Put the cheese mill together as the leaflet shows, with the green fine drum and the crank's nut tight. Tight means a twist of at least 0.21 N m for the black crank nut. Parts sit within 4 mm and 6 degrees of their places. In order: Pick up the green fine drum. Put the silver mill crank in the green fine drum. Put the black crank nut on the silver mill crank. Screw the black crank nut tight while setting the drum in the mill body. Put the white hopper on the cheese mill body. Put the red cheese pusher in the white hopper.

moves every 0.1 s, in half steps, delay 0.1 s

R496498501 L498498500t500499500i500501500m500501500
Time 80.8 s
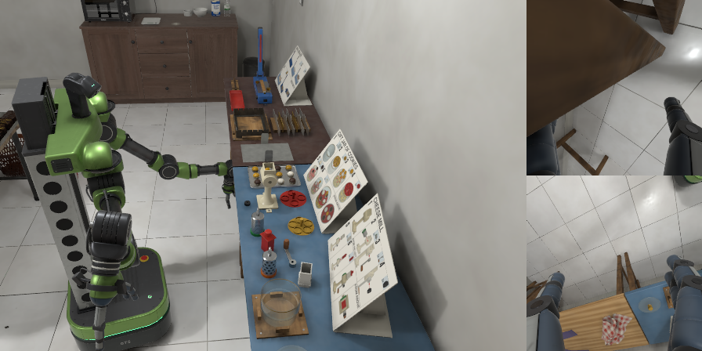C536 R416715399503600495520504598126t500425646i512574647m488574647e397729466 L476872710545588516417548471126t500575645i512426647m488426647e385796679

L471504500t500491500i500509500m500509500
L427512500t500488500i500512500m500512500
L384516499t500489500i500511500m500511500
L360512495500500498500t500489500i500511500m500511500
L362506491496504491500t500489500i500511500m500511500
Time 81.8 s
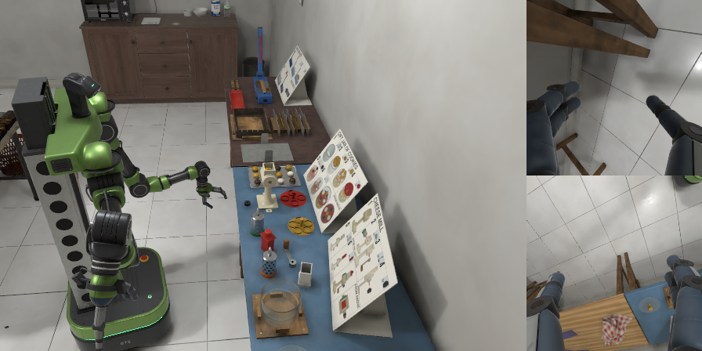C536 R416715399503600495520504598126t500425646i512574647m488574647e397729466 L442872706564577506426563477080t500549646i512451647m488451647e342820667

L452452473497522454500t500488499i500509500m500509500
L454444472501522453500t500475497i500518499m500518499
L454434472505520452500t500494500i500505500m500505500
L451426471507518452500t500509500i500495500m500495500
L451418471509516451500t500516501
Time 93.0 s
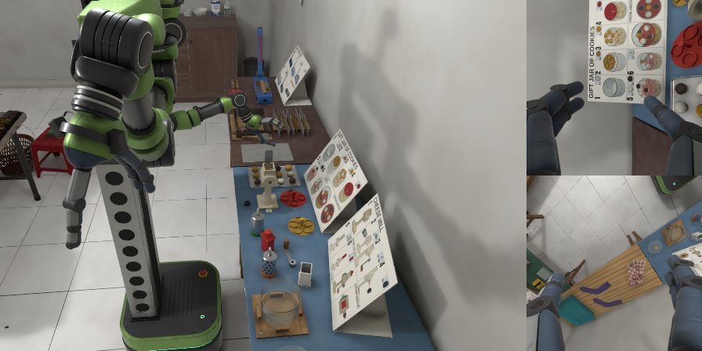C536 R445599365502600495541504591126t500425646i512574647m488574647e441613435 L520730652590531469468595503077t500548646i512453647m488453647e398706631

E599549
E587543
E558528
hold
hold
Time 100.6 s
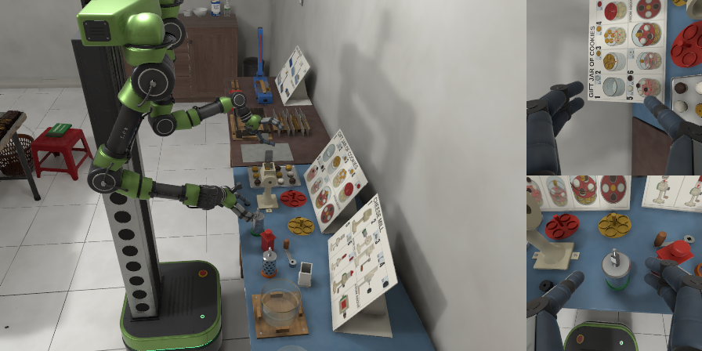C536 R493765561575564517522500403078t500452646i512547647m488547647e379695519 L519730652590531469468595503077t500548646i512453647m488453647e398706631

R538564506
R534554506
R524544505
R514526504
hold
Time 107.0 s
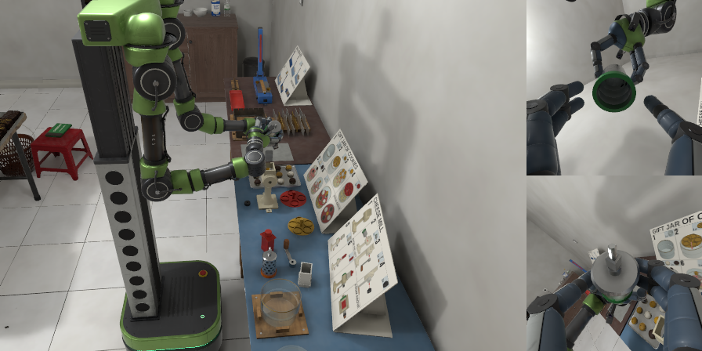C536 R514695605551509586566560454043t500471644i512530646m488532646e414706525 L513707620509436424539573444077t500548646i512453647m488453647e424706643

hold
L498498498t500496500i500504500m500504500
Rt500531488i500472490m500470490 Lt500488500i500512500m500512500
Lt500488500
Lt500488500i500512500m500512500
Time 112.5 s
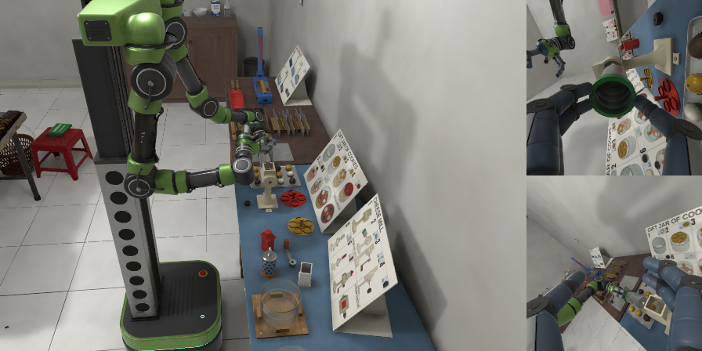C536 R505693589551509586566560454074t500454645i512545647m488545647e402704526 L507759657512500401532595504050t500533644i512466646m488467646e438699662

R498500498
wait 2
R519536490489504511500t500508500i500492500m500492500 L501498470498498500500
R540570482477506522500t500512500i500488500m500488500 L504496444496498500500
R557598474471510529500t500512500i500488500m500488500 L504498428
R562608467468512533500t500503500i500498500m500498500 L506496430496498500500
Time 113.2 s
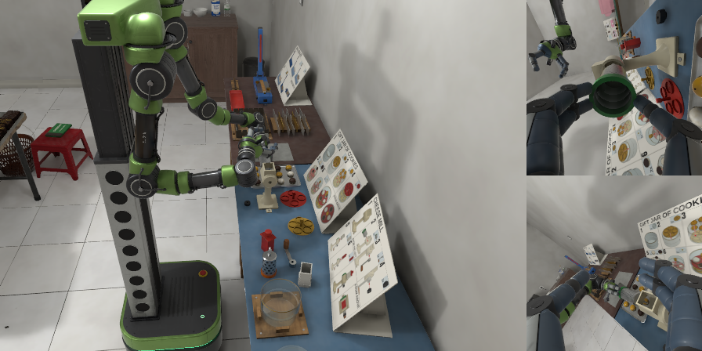C536 R510702587552521583559561447055t500464646i512536647m488535647e405705527 L508759650513499401532595503050t500533644i512466646m488467646e436701658

R561610461468514535500t500515497i500489498m500489498 L505498436
R557608456466514536500t500503500i500498500m500498500 L505498442
R554606450468516537500t500516497i500487498m500487498 L505498438
R551602445468518537500t500497501i500500501m500500501 L506498430t500467489i500530491
R547600439470520537500 L508498426502500498500
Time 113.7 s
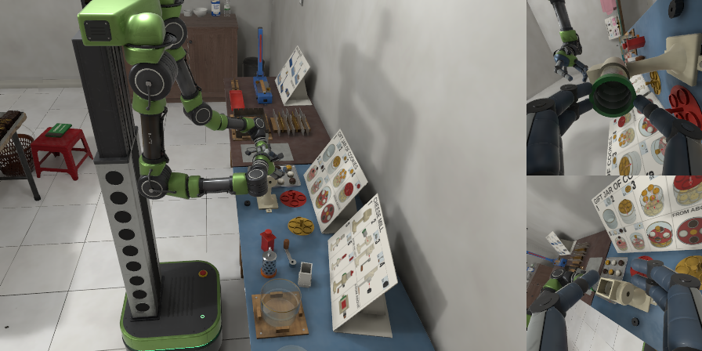C536 R522725578550551570538559429033t500476644i512526646m488526646e414706528 L509758637513497401532595502049t500533644i512465646m488466646e431703651

R544596435470520537500m500504501 L506498428504502498500
R540592430470520537500 L505498438
R537588428470520537500 L504498452504500500500
R535584423472522537500 L501498470
R531580421472524535500
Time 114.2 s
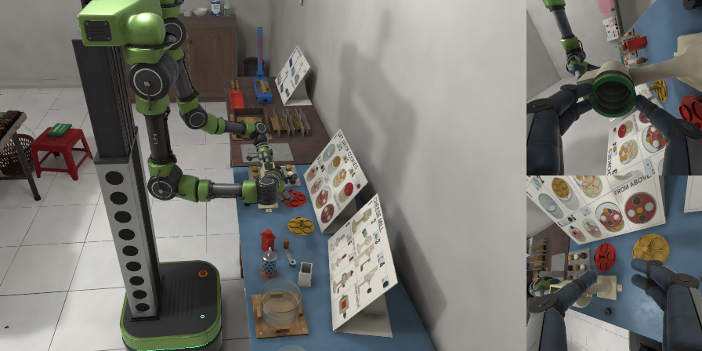C536 R530745564542576550513550414044t500469645i512530647m488530647e423707528 L511758626512500401533594504050t500533644i512466646m488467646e428705646

R527576419472526535500
R522572414472526535500 L498500496
R518570412474526535500
R515564409474526535500
R511560407474528533500
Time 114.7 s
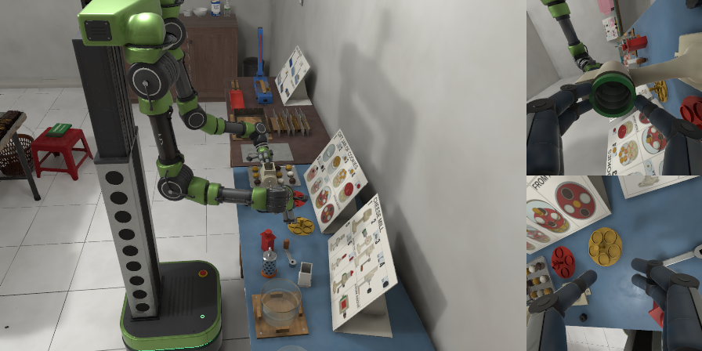C536 R535759548529590531489535407044t500469645i512530647m488530647e430706527 L511758626513500401532595504050t500533644i512466646m488467646e428705646

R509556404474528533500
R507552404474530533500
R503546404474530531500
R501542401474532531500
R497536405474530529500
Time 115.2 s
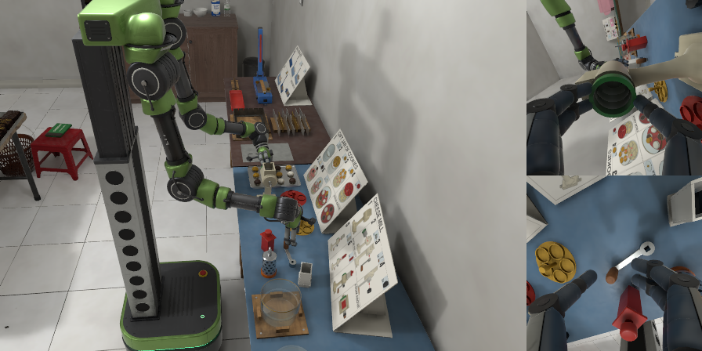C536 R536770529511599510464514408044t500469645i512530647m488530647e439705525 L511758626513499401532595504050t500533644i512466646m488467646e428705646

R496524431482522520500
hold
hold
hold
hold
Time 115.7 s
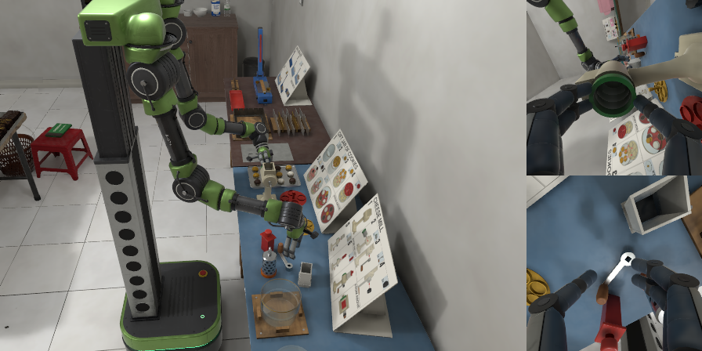C536 R535774518501600500452500412044t500469645i512530647m488530647e444704523 L511758626513499401533594504050t500533644i512466646m488467646e428705646

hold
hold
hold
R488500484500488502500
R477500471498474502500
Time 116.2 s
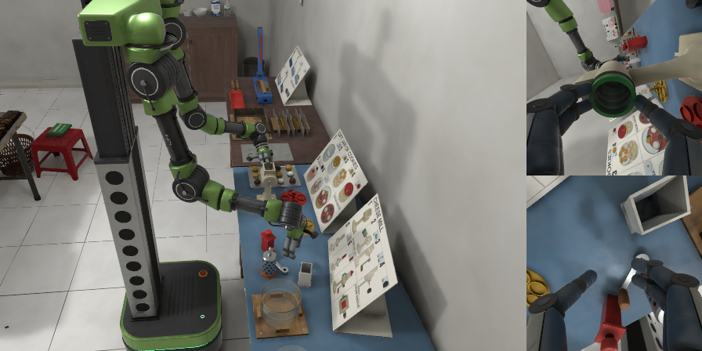C536 R535774518500600500454500411044t500469645i512530647m488530647e444704523 L511758626513499401533595504050t500533644i512466646m488467646e428705646

R468500460498464502500
R465500458500460500500
R462500459500460500500
R464498464502462500500
R475498475502472500500
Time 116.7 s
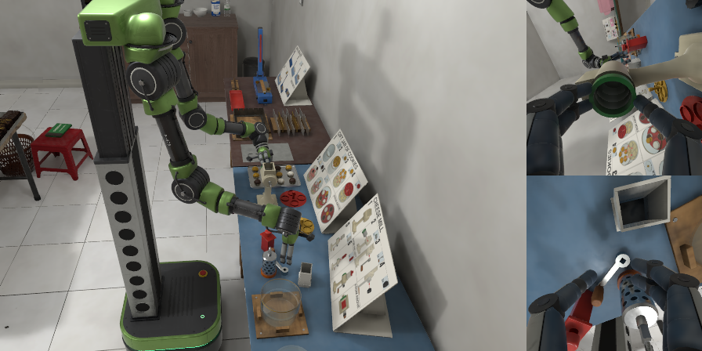C536 R528775510501600499478499402044t500469645i512530647m488530647e444704521 L511758626513499401533594504050t500533644i512466646m488467646e428705646

R485498486
hold
hold
hold
R498526498
R498554498500500502500
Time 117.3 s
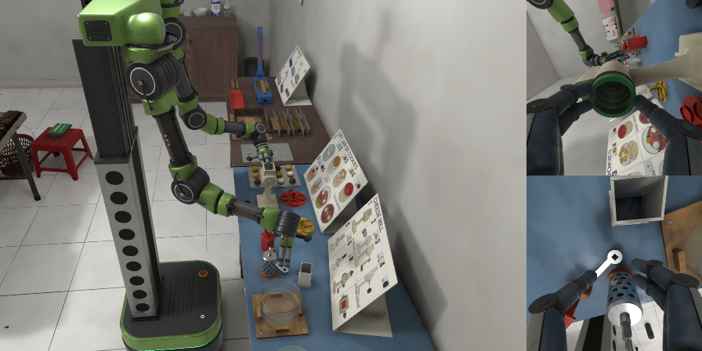C536 R527774508500600500485500401044t500469645i512530647m488530647e444704520 L511758626513499401533594504050t500533644i512466646m488467646e428705646

R498574496
R500576498
R498566498
R498550498
R498530500
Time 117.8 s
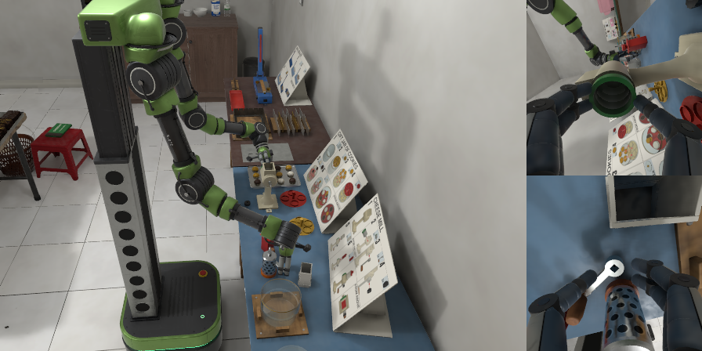C536 R527788508499600500485500401044t500469645i512530647m488530647e449703518 L511758626512500401532595504050t500533644i512466646m488467646e428705646

hold
R498504500
Rt500504500i500495500m500495500
R498500498t500512500i500488500m500488500
Ri500488500m500488500
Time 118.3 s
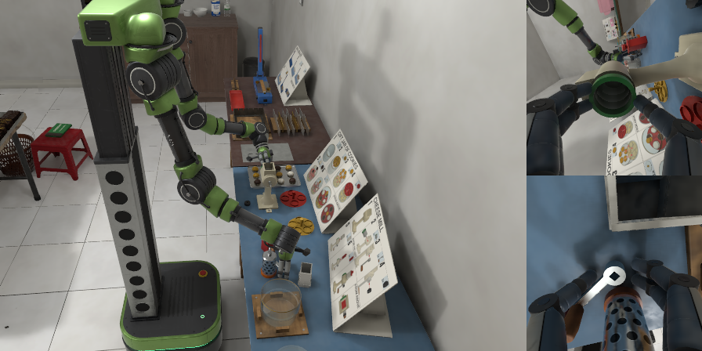C536 R527791508500600500485500401040t500471645i512528647m488528647e449702518 L511758626513499401533594504050t500533644i512466646m488467646e428705646

Rt500512500i500487500m500487500
Rt500504499i500496499m500496499
Rt500503498i500498498
Rt500508497i500493497m500494497
Rt500509498i500492498m500493498
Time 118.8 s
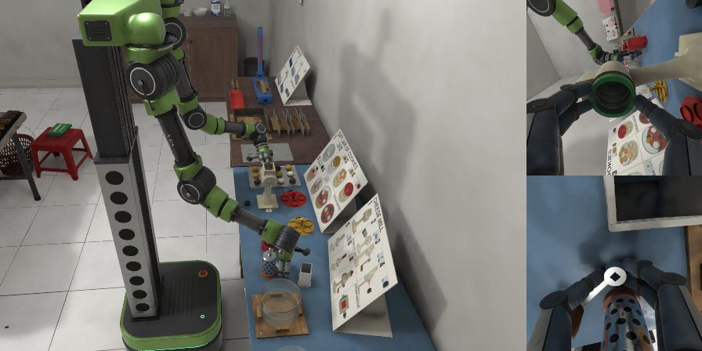C536 R527791508500600500485500401021t500480645i512519646m488518646e449702518 L511758626513499401533595504050t500533644i512466646m488467646e428705646

Rt500509498i500491498m500492498
Rt500510497i500491498
Ri500490497m500492497
Rt500511496m500491497
Rt500512496i500489497
R507476495
R522436484502498498500t500514495i500488496m500490497
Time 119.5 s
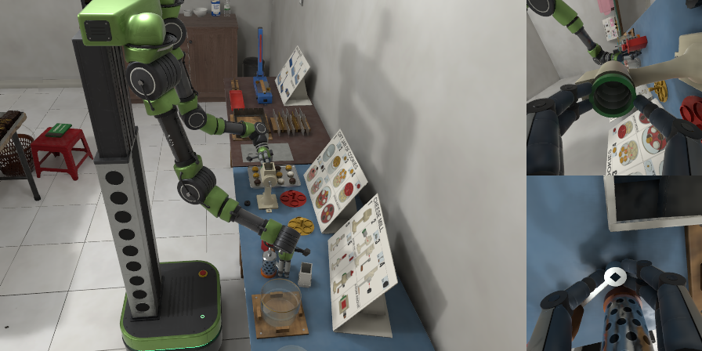C536 R527791508500600500485500401018t500482645i512517647m488516646e449702518 L511758626513499401533594504050t500533644i512466646m488467646e428705646

R532398486504492498500m500489496
R530372499504484496500t500515494i500487495
R524380521507474493500t500516494i500486495m500488496
R520408539506464487500t500517493
R521440547506460481500i500485494m500487495
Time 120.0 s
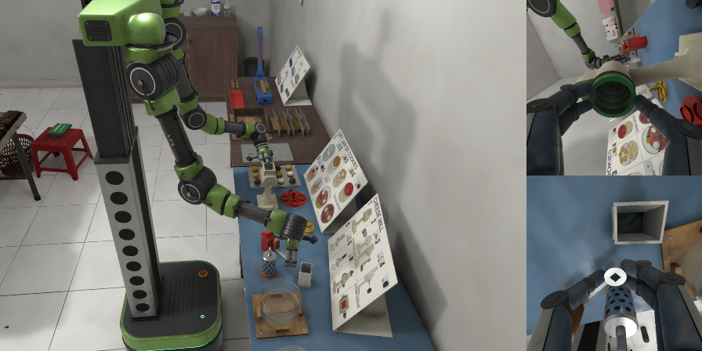C536 R533771508503600502495503400017t500482645i512517647m488515646e449702518 L511758626512499401533595504050t500533644i512466646m488467646e428705646

R523462549506456479500t500518492
R524476551507456477500
R524482551507456475500t500520491i500484494m500486494
R524486553509456475500
R522488553509456475500t500521491i500482493m500484494
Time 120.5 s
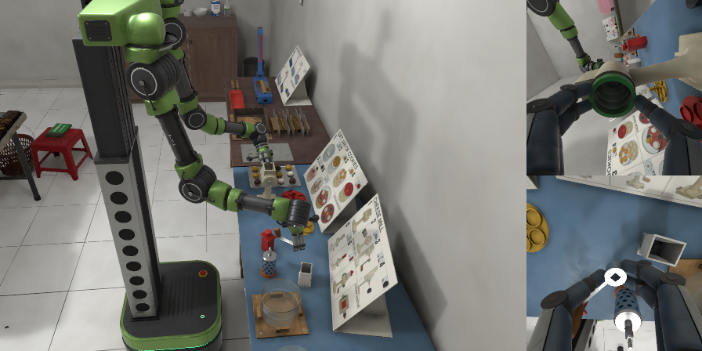C536 R538764519517598509526504403017t500482645i512517646m488515646e450702520 L511758626512499401532595504050t500533644i512466646m488467646e428705646

R520488557509458473500
R517488558509458473500t500522489i500481492m500483493
R515488560511458473500
R515488560511458473500t500524488i500480491m500482492
R513488560511458473500
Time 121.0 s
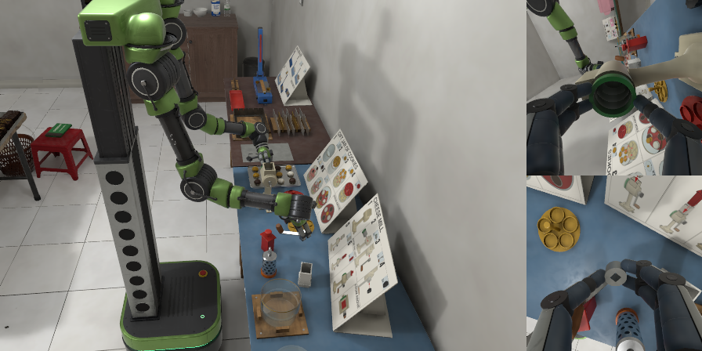C536 R542762531530593522554503416016t500483644i512517646m488515646e451702522 L511758626512499401533594504050t500533644i512466646m488467646e428705646

R511488562511458473500t500525488i500478491m500480491
R507488563513460473500
R505486565513460473500t500526487i500477490m500479491
R502486567513460471500
R501484564513460471500t500527486i500476489m500478490
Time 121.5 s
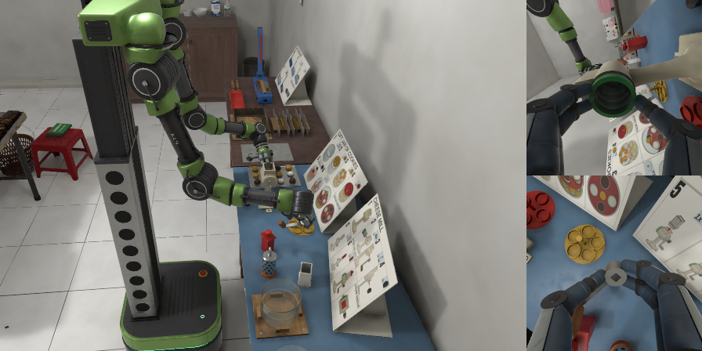C536 R545760543538585537574497432016t500483644i512517646m488515646e452702523 L511758626512499401533595504050t500533644i512466646m488467646e428705646

R496484566515460472500t500528485i500475489
R494484566515460474500m500477489
R490482565517460474500t500529484i500474488
R488482565517460472500t500530484m500476489
R485482563517460472500t500530483i500473487m500475488
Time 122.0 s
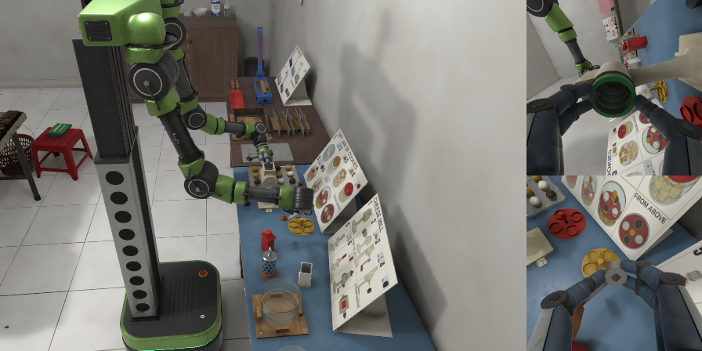C536 R545756559540571558589485457016t500483644i512517646m488515646e453702526 L511758626512499401533595504050t500533644i512466646m488467646e428705646

R483482560517460472500
R481482558519462472500
R477482558519462472500
R473480555519462472500
R472480553521462472500
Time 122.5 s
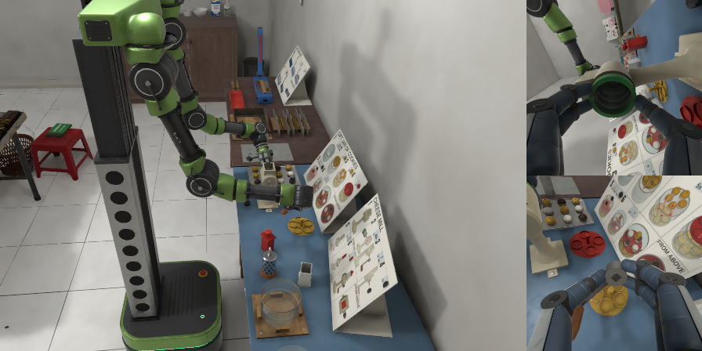C536 R541752572534554577593470479015t500483644i512517646m488515646e453702527 L511758626512499401533595504050t500533644i512466646m488467646e428705646

R468482551521462472500
R466482546521462472500
R465484542521464472500
R463486538523464474500
R460488532525464475500
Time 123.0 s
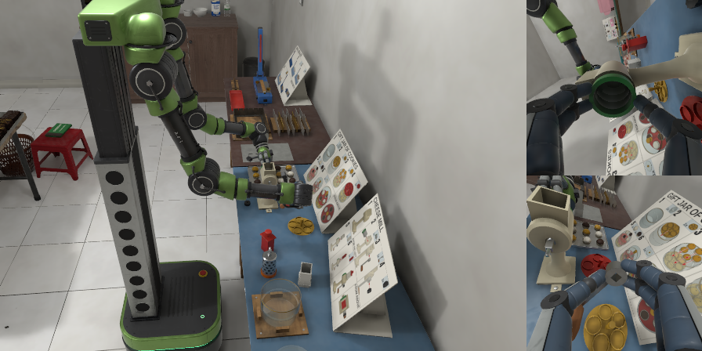C536 R535749581522538590590456497015t500483644i512517646m488515646e454701529 L511758626512499401533595504050t500533644i512466646m488467646e428705646

R459490525525464473500
R456494519525466473500
R455500509525466473500
R451514488527468473500 Li500531490
R448534458529472473500
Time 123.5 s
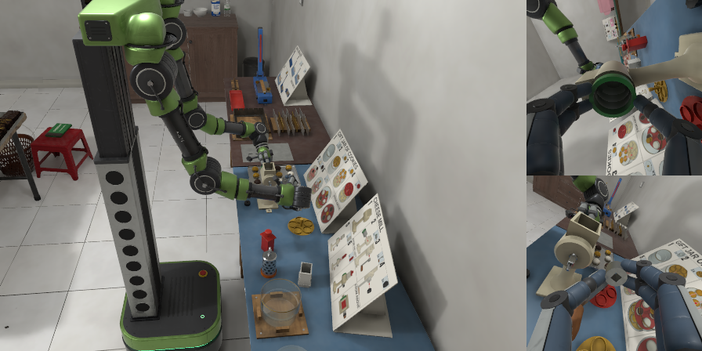C536 R527747587505519598579439508015t500484644i512517646m488515646e455701530 L511758626512499401533595504050t500533644i512466646m488467646e428705646

R445554457529478477500
R445564486524482481500
R452556511518488486500
R470536517
hold
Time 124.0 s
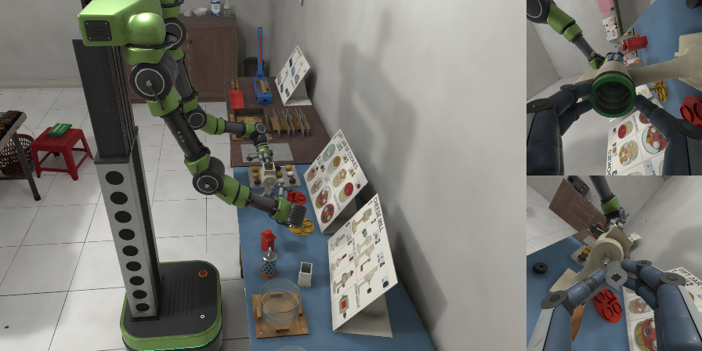C536 R517756583491501600567426507015t500484644i512517646m488515646e458700528 L511758626513500401532595504049t500533644i512466646m488467646e427705646

hold
hold
hold
R497498506498504498500
R496498514496508496500 L498498498
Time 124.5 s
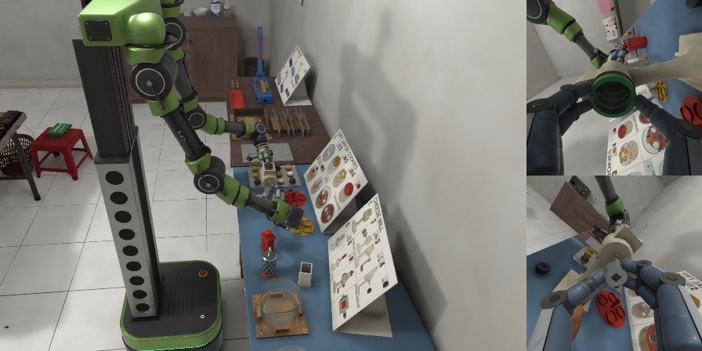C536 R515759585490500599566425507015t500484644i512517646m488515646e459700529 L511758626513500401532595504049t500533644i512466646m488467646e427705646

R494498521
R493498525
R495498526
R495498526
R495498522
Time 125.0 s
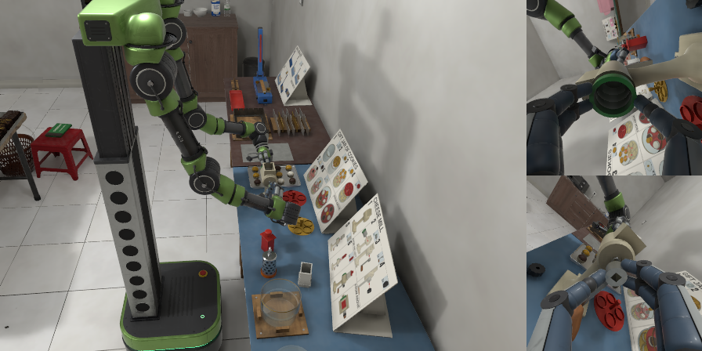C536 R514759590493502600565424506015t500484644i512517646m488515646e455701530 L511758626513500401532595504049t500533644i512466646m488467646e427705646

R496498520
hold
hold
hold
hold
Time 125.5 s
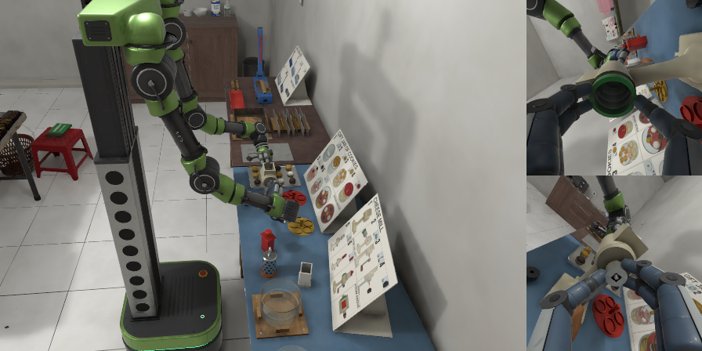C536 R514758593493502600565424506015t500484644i512517646m488515646e454701531 L511758626513500401532595504049t500533644i512466646m488467646e427705646

R497500512
R495500522t500529484i500472486m500474487
hold
R497500512
hold
hold
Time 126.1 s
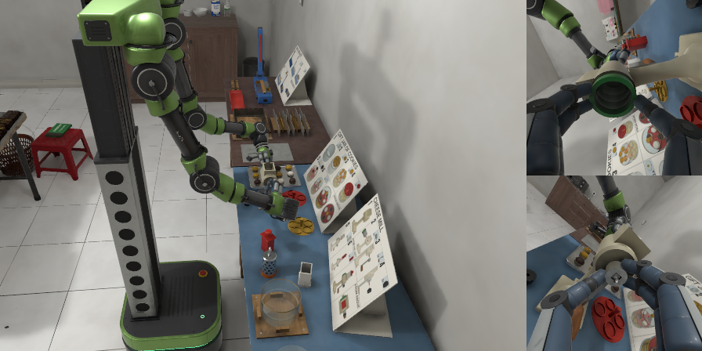C536 R514758595493502600565424506015t500484644i512517646m488515646e454701532 L511758626513500401532595504049t500533644i512466646m488467646e427705646

Rt500523489i500478490m500480491
Rt500508497i500492497m500493497
Rt500499500i500501500m500501500
Rt500498500i500502500m500502500
Rt500497500i500503500m500503500
Rt500496500i500503500m500503500
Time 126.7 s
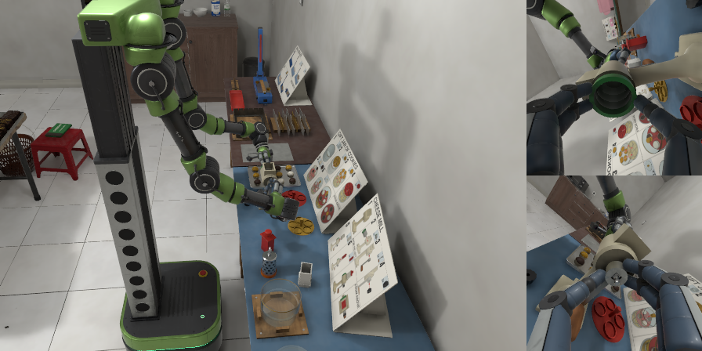C536 R514759595493502600565424506021t500481644i512520647m488518647e454701532 L511758626513500401532595504049t500533644i512466646m488467646e427705646

R498498502t500489501i500509500m500511500
Rt500487501i500510500m500512500
Rt500491501i500510500m500508500
Rt500496501i500508500m500503500
R498498496t500501500m500499500
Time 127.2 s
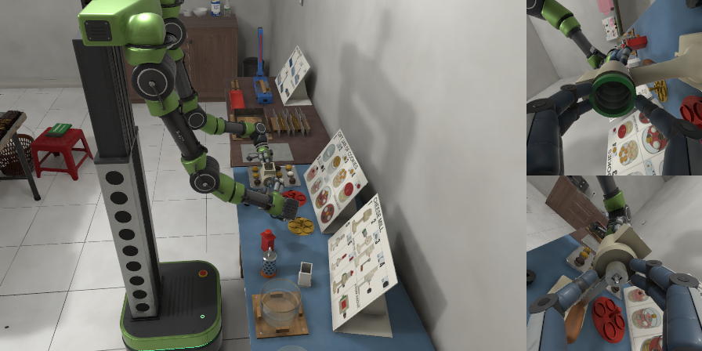C536 R514759595493502600565424506043t500469645i512530646m488529647e454701532 L511758626513500401532595504049t500533644i512466646m488467646e427705646

R499498478t500502500m500499500
R501498456i500500501
R503498438i500497500
R504498434i500496500
R502498452i500496500
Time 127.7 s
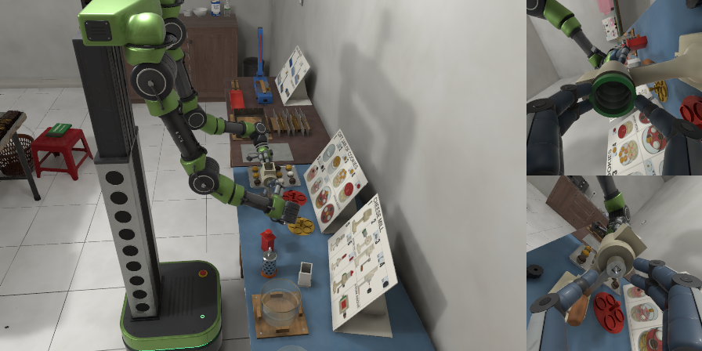C536 R514758589493502600565424506042t500471645i512531647m488528647e454701530 L511758626513500401532595504049t500533644i512466646m488467646e427705646

hold
hold
R498498496
hold
hold
R481480506493494489500t500498500i500502500m500502500
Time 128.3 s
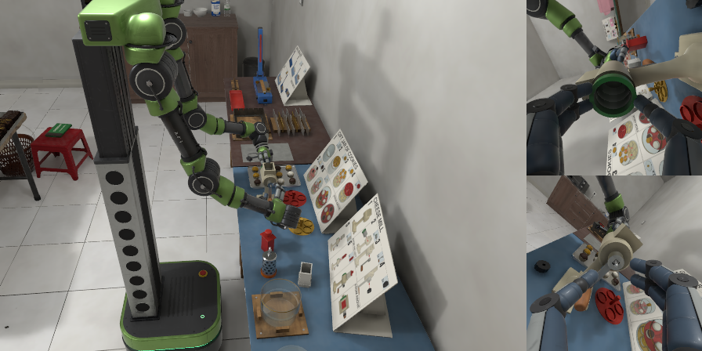C536 R514758584493502600565424506040t500471645i512528647m488528647e454701528 L511758626513500401532595504049t500533644i512466646m488467646e427705646

R460460512485486476500
R442442517478482467500
R430432516474480465500
R424434517472482465500
R419440519472482467500
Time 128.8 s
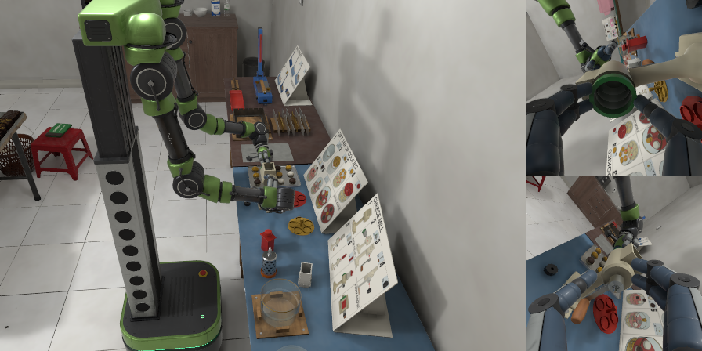C536 R504749587484519597547415524044t500469645i512530647m488530647e436706529 L511758626513500401532595504049t500533644i512466646m488467646e427705646

R419458521469480470500
R421476521467478472500
R425494520465478474500
R429506518465478476500
R434516517465478476500
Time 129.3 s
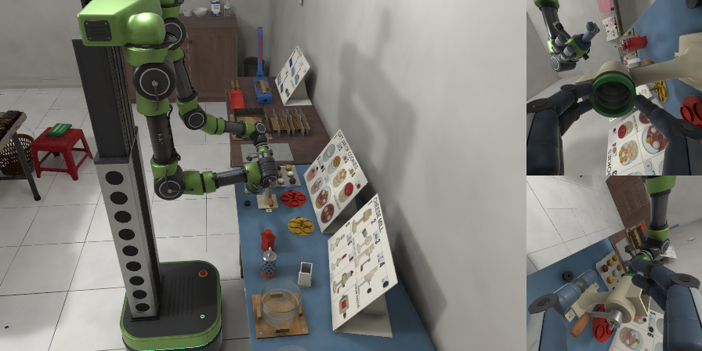C536 R488745591477545586525417550044t500469645i512530647m488530647e422707528 L511758626513500401532595504049t500533644i512466646m488467646e428705646

R438524515465478476500
R444530512465476476500
R450534510465476476500
R455534507465476474500
R459536505467476472500
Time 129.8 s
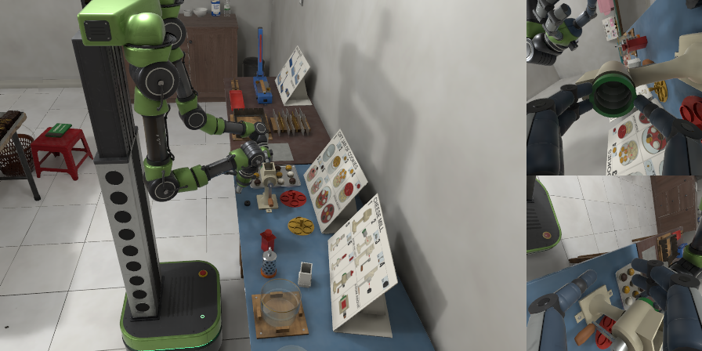C536 R477752594474569567502431572044t500469645i512530647m488530647e417706525 L511758626513500401532595504049t500533644i512466646m488467646e428705646

R465534504467474472500
R469532505469474470500
R477530503469474470500
R483528504471474469500
R491528507473474469500
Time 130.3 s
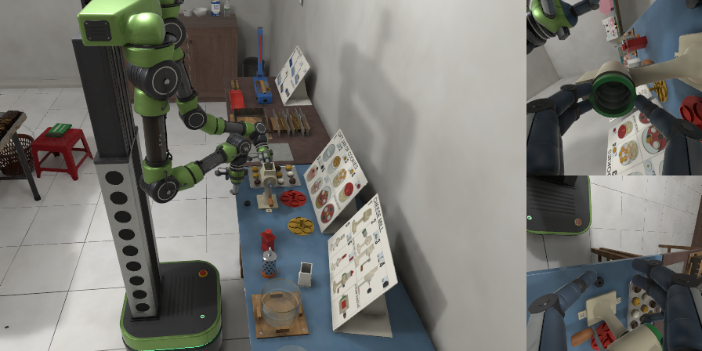C536 R472758594479585548478448583044t500469645i512530647m488530647e417706523 L511758626513500401532595504049t500533644i512466646m488467646e428705646

R499528512473474469500
R508530517471474469500
R521532525471474471500
R541540533469474472500
R558548541465476476500
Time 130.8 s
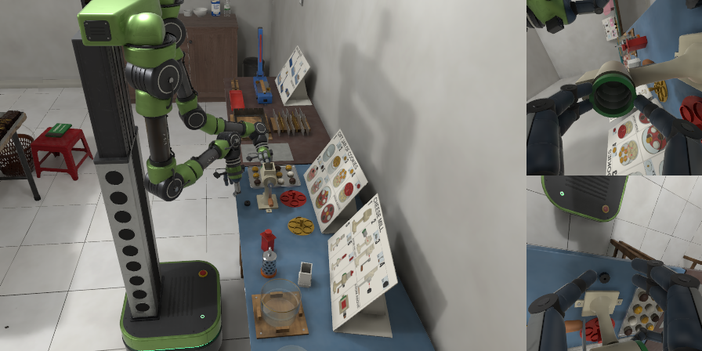C536 R474765597492596527454473584044t500469645i512530647m488530647e421707525 L511758626513500401532595504049t500533644i512466646m488467646e428705646

R577550547460478481500
R585546546459480487500
R567530534471486493500
R538516516
hold
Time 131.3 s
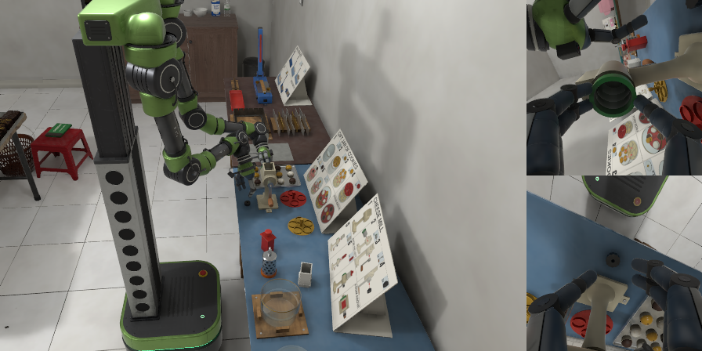C536 R488774605500600501440499580044t500469645i512530647m488530647e433705544 L511758626513500401532595504050t500533645i512466646m488467646e428705646

R502500498
R498498498500500500500
hold
hold
R500526500
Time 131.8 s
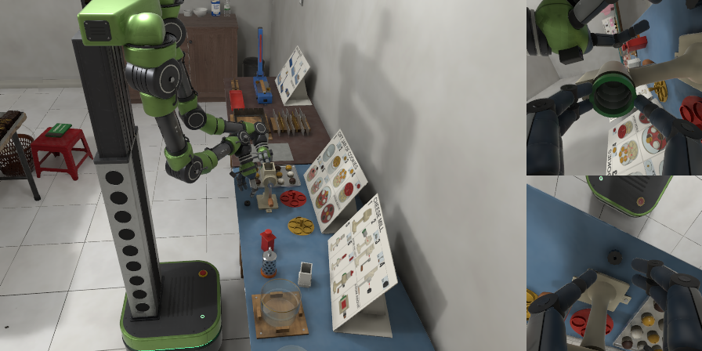C536 R489774605500600500440500580044t500469645i512530647m488530647e434704547 L511758626513500401532595504050t500533645i512466646m488467646e427705646

R500554500
R500572498
R500574498
R500564498
R500550498
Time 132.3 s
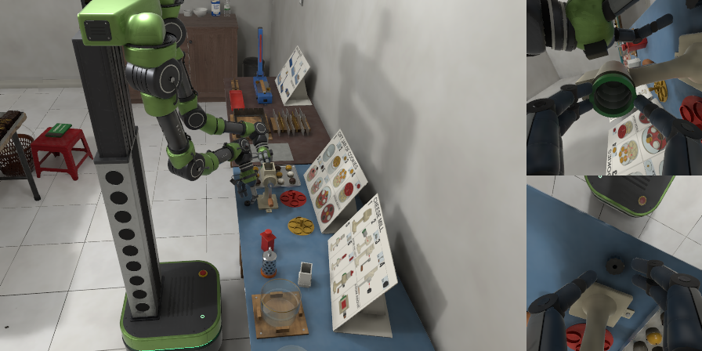C536 R490787606500600500440500580044t500469645i512530647m488530647e437703550 L511758626513500401532595504050t500533645i512466646m488467646e427705646

R498530498
hold
hold
Rt500504500i500496500m500496500
Rt500512500i500488500m500488500
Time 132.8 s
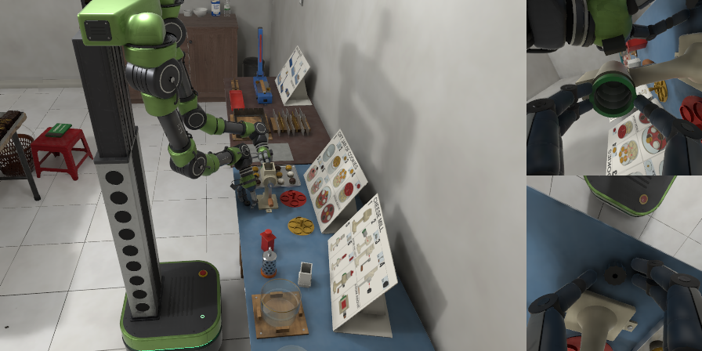C536 R490791606500600500440500580044t500469645i512530647m488530647e437703551 L511758626513500401532595504050t500533645i512466646m488467646e427705646

Ri500488500m500488500
Rt500512500i500488500m500488500
Rt500503499i500497499m500497499
Rt500512495i500490496m500491496
Rt500522489i500482492m500483493
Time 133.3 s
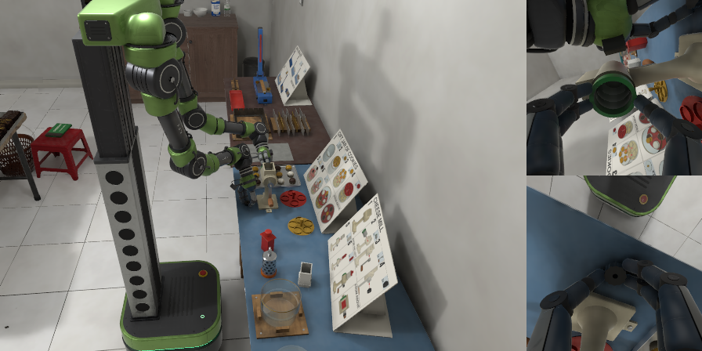C536 R490791606500600500440500580021t500480645i512519647m488518647e437703551 L511758626513500401532595504050t500533645i512466646m488467646e427705646

Rt500528485i500477490m500478491
hold
Rt500520491i500481492m500483493
Rt500519492i500481493m500484494
hold
